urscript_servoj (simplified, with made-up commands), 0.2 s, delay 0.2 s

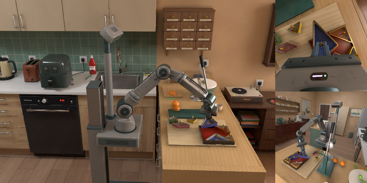R joints -8 39 -18 87 47 59 75, 662 61 124, 14 44 -89, 96 -29 1, 13. Torso joints 545. Base. Camera 319 -1724 1108, -9 91 -40, 100 9 -1
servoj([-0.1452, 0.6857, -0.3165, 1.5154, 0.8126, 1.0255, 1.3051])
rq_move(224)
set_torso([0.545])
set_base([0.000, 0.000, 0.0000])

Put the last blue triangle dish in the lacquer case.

servoj([-0.0263, 0.7501, -0.2745, 1.4156, 0.7152, 1.2033, 1.0275])
rq_move(255)
